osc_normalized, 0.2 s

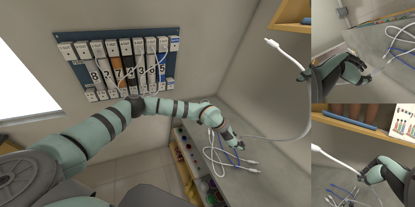R 429 -237 1379, 46 10 -88, 20 -98 0, 0, tips 10 34 104, 15 38 104, 6 38 53. L 431 -224 1079, 55 -69 -47, 83 46 30, 23, tips 13 -22 105, 18 -58 105, 3 -58 105. Base. Head 20 40. Camera 87 27 1502, 70 26 -66, 34 -94 -1

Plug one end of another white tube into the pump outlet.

[-0.003, 0.004, 0.001, 0.000, 0.000, 0.000, 1.00, 0.000, 0.000, 0.000, 0.000, 0.000, 0.000, 0.000, 0.000, 0.000, 0.004, -0.002, -0.003, 0.000, 0.000, 0.000, 0.38, 0.000, 0.000, 0.000, 0.000, 0.000, 0.000, 0.000, 0.000, 0.000, 0.000, 0.000, 0.000, 0.000, 0.000]
